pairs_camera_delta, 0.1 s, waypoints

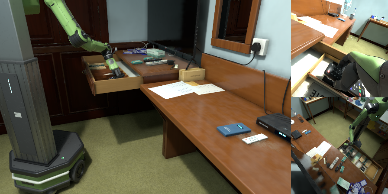R -208 -160 1556, 19 78 60, 41 49 -77, 39, tips 15 22 124, 24 75 125, 7 75 125, -10 43 56. Base. Camera 1226, 0 -92 -39

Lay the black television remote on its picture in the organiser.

position x=+0 y=+22 z=+9 rotation rx=-1.1 ry=-0.8 rz=+1.9 grip=-15 thumb thumb_x=+3 thumb_y=+34 thumb_z=-11 index index_x=-2 index_y=-18 index_z=-4 middle middle_x=-1 middle_y=-18 middle_z=-7 ring ring_x=+0 ring_y=+0 ring_z=+0 | base forward=+0 left=+0 turn_left=+0.0
